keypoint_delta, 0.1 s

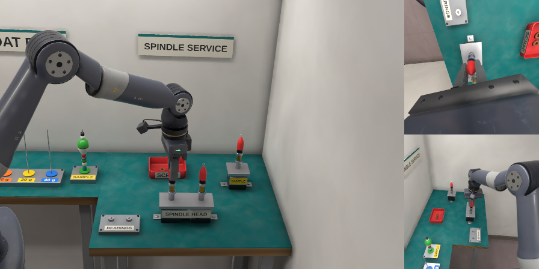R -37 769 1189, 0 100 0, -25 0 97, 19. Base. Camera 921, 3 48 88, 100 -6 0

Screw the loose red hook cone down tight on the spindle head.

R500501500485500518514500483 B500500500
